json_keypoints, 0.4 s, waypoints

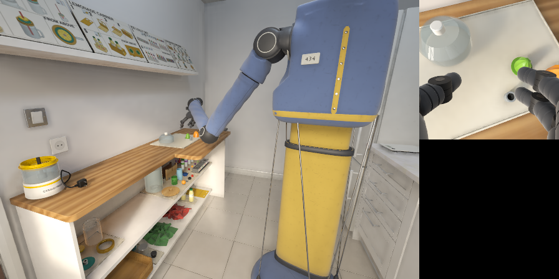R -273 -1054 1002, -8 -58 -81, -99 15 -2, 74, tips 0 -50 177, 15 47 178, -15 47 178. Base. Camera 1051 51 1328, -81 -52 -26, -54 84 0
{"arm": {"points": [-264.1, -984.3, 1099.3, -226.6, -1061.6, 1003.1, -319.8, -1047.3, 1001.5], "thumb": [0.0, -49.6, 177.0], "index": [15.2, 47.1, 177.9], "middle": [-15.2, 47.4, 177.9]}, "base": [0.0, 0.0, 0.000]}

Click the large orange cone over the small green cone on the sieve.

{"arm": {"points": [-400.7, -998.6, 1072.7, -381.7, -1078.6, 973.3, -468.8, -1041.4, 971.9], "thumb": [0.0, -50.2, 177.0], "middle": [-15.2, 47.0, 177.9]}, "base": [0.1, 0.0, 0.000]}
